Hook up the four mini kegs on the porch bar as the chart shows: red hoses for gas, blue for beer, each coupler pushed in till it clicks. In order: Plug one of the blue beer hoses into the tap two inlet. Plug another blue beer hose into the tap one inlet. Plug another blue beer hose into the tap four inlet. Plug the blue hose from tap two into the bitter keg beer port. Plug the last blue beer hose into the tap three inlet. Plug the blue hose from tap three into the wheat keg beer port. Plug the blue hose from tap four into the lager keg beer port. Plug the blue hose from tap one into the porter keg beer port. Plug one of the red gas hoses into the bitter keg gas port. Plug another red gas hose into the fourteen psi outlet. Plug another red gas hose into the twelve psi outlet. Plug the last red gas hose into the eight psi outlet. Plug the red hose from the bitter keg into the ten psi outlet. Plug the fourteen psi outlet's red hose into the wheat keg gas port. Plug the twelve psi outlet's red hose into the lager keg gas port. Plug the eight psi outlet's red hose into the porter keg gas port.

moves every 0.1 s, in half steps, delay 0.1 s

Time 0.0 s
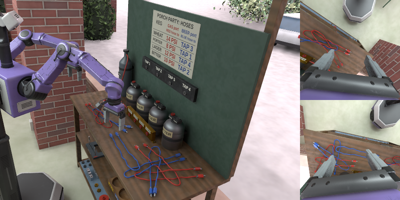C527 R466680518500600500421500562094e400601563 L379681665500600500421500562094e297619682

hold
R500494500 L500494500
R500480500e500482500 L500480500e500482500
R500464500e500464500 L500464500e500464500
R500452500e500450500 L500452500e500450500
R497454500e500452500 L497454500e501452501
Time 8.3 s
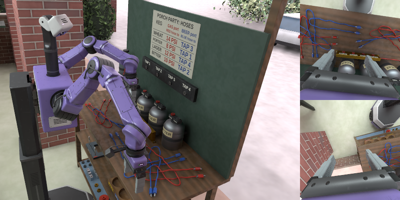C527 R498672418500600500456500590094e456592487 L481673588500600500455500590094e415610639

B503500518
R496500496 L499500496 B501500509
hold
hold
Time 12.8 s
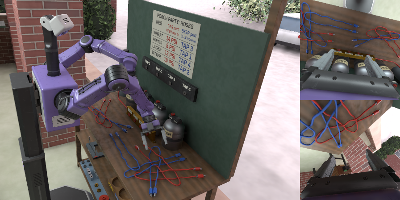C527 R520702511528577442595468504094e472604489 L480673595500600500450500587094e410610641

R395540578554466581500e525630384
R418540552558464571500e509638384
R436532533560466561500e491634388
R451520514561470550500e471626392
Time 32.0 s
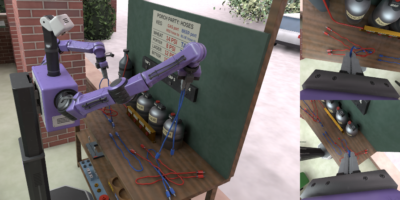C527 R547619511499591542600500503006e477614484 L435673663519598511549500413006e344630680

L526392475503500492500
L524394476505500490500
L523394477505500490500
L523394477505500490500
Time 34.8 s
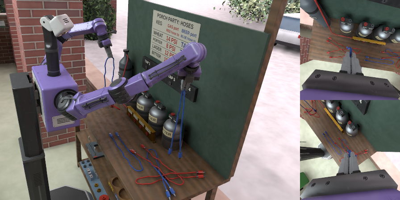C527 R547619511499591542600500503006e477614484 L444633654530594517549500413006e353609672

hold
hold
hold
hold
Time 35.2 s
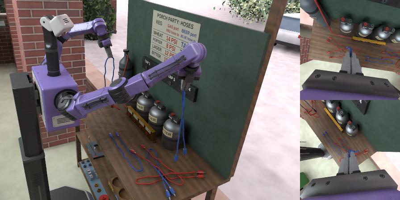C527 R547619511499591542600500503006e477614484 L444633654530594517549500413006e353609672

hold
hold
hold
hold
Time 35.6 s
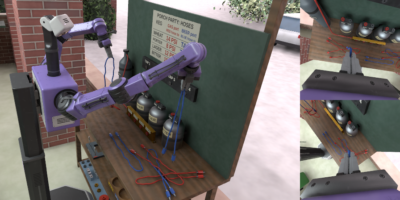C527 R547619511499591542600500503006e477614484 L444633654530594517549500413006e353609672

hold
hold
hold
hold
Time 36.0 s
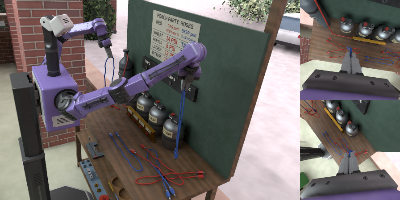C527 R547619511499591542600500503006e477614484 L444633654530594517549500413006e353609672

hold
hold
hold
hold
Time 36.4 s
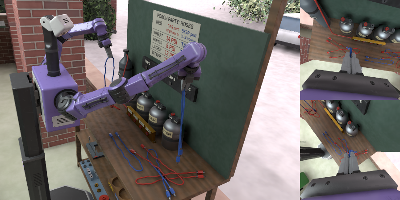C527 R547619511499591542600500503006e477614484 L444633654530594517549500413006e353609672

hold
hold
hold
hold
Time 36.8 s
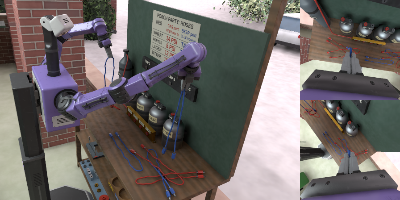C527 R547619511499591542600500503006e477614484 L444633654530594517549500413006e353609672

hold
hold
hold
hold
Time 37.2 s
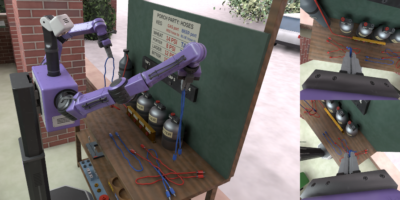C527 R547619511499591542600500503006e477614484 L444633654530594517549500413006e353609672

hold
hold
hold
hold
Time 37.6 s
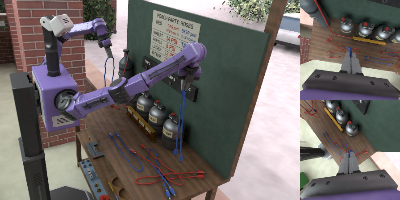C527 R547619511499591542600500503006e477614484 L444633654530594517549500413006e353609672

hold
hold
hold
hold
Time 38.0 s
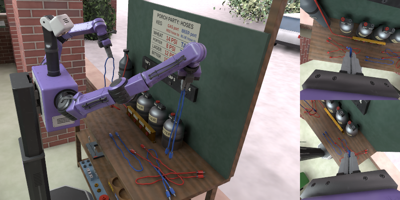C527 R547619511499591542600500503006e477614484 L444633654530594517549500413006e353609672

hold
hold
hold
hold
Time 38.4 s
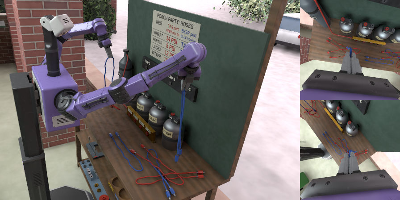C527 R547619511499591542600500503006e477614484 L444633654530594517549500413006e353609672

hold
hold
R515522514500506500500 L490494525
R531544529501514499500 L482488549
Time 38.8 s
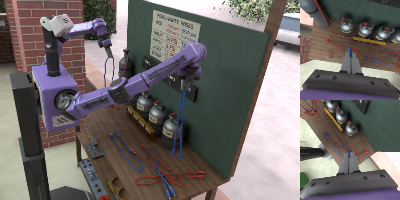C527 R547619511499591542600500503006e477614484 L444633654530594517549500413006e353609672

R544562541501518499500 L476482569
R550568547501520499500 L473482578
R551570548501522499500 L471482579
R551572548501522499500 L469482579
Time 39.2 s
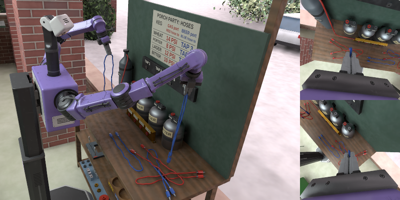C527 R554628517502591542600500494006e480619483 L440631664530594517549500413006e349611673

R550574547501522499500 L464482577
R548574545501522499500 L463484576
R541576546500524500500 L460486576e478526512
R533580543500524500500 L458488576e479530513
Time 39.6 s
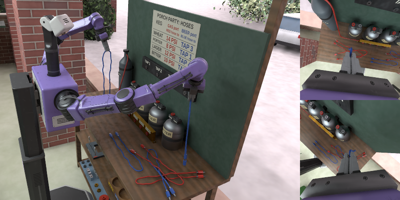C527 R560638524506591542599500484006e483626485 L436628674530594517549500413006e345614673

R519584539500526500500 L456490574
R506588537501526499500 L453490574
R491590535501526499500 L454492571e480526507
R475590538501524499500 L455492570e483526508
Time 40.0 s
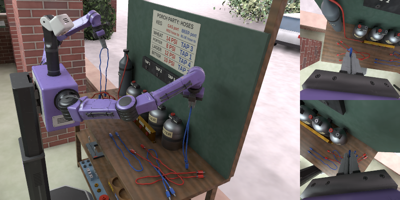C527 R565651530512591540596500471006e485634482 L430627686530594517549500413006e341618675

R458588543500520500500 L456496568
R441584550500516500500 L459502566
R423582555500514500500 L461508562e487526506
R413580559501512501500 L463512555
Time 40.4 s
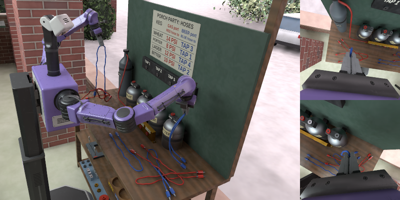C527 R558667538518591538591500459006e483643473 L422626698530594517549500413006e338622676

R406580560501510501500 L465516550
R404580561501510501500 L466518549
R405584558501508501500 L469520549
R406586557501506501500 L469520549
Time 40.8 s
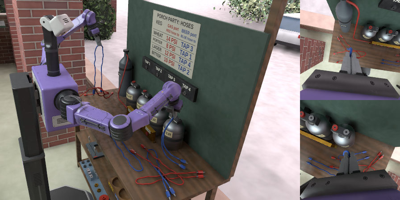C527 R544679547520591537588500453006e479648466 L417629706530594517549500413006e336627677

R409590554501504501500 L469520549
R411594553 L469520546
R412596552e497532500 L477514534
R412596552
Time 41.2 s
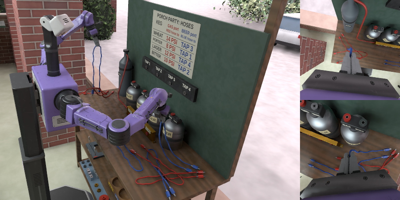C527 R532691555521591537587500451006e477652463 L412632713530594517549500413006e334630677

R414598550500500500500
R415598549
R415598549
R417596548
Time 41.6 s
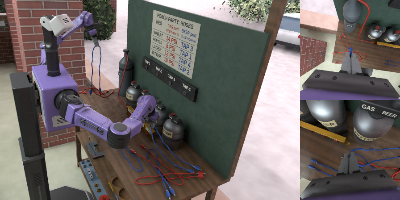C527 R517709564521591537587500451006e478657464 L411633715530594517549500413006e333631678

R422594545
R430592539
R440588535
R449586530e504544526
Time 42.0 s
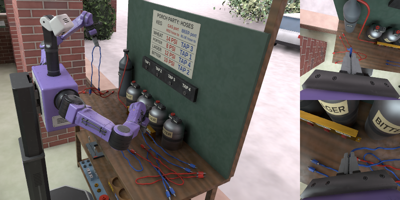C527 R505723571521591537587500451006e479662468 L411633715530594517549500413006e333631678

R453584526
R458584525
R459582523
R462580523500500500525
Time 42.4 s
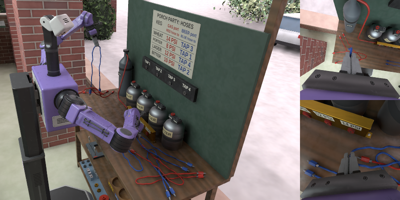C527 R498737575521591537587500451006e480669472 L411633715530594517549500413006e333631678

R472558517
hold
hold
hold
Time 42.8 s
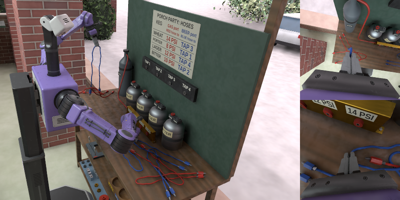C527 R494746578521591537587500451006e480674476 L411633715530594517549500413006e333631678

hold
hold
hold
hold
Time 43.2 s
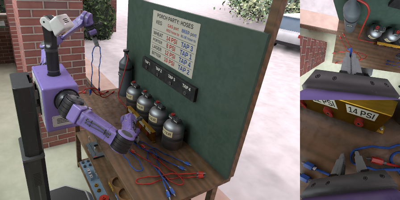C527 R494746578521591537587500451031e480674476 L411633715530594517549500413006e333631678

hold
hold
hold
hold
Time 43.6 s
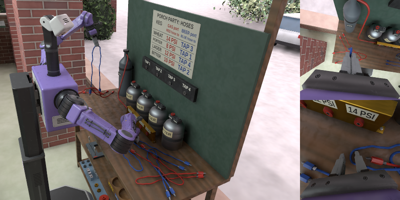C527 R494746578521591537587500451031e480674476 L411633715530594517549500413006e333631678

L499498499
hold
hold
hold
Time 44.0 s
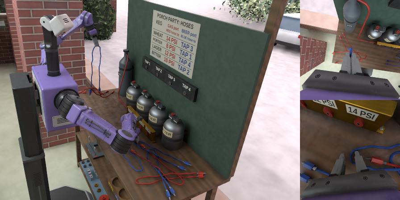C527 R494746578521591537587500451031e480674476 L411633715530594517549500413006e333631678

hold
hold
hold
hold
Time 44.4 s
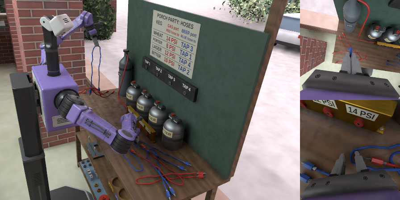C527 R494746578521591537587500451031e480674476 L411633715530594517549500413006e333631678

hold
hold
hold
hold
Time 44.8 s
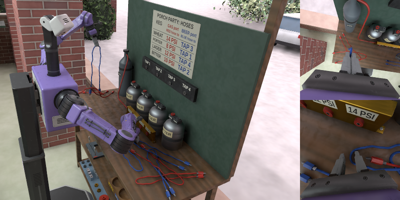C527 R494746578521591537587500451031e480674476 L411633715530594517549500413006e333631678

hold
hold
hold
hold
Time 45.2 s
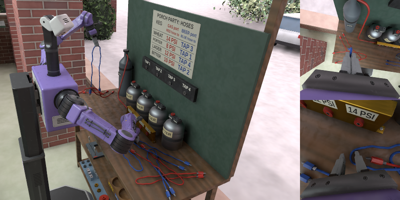C527 R494746578521591537587500451031e480674476 L411633715530594517549500413006e333631678

hold
hold
hold
hold
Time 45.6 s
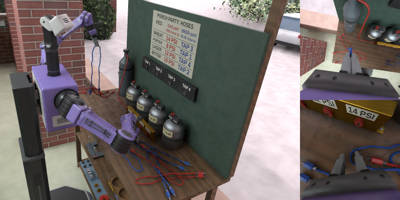C527 R494746578521591537587500451031e480674476 L411633715530594517549500413006e333631678

hold
hold
hold
hold
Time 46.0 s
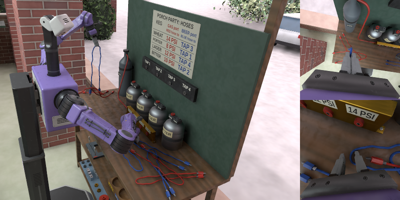C527 R494746578521591537587500451031e480674476 L411633715530594517549500413006e333631678

hold
hold
hold
hold
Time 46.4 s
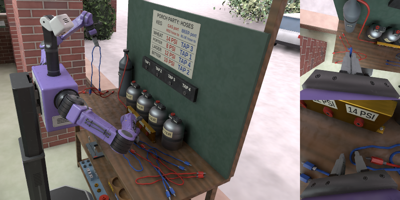C527 R494746578521591537587500451031e480674476 L411633715530594517549500413006e333631678

hold
hold
hold
hold
